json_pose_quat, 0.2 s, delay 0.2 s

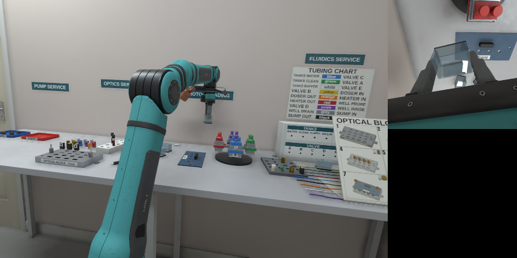R 708 -356 209, 0 1 -100, -100 5 0, 57. Base. Camera -320 -126 312, 97 -15 -17, -14 -99 5
{"arm": {"position": [0.708, -0.356, 0.209], "rotation": [0.003, -0.691, 0.723, 0.001], "gripper": 0.057}, "base": [0.000, 0.000, 0.000]}

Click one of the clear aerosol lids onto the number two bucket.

{"arm": {"position": [0.630, -0.471, 0.209], "rotation": [0.000, -0.629, 0.777, 0.000], "gripper": 0.047}}
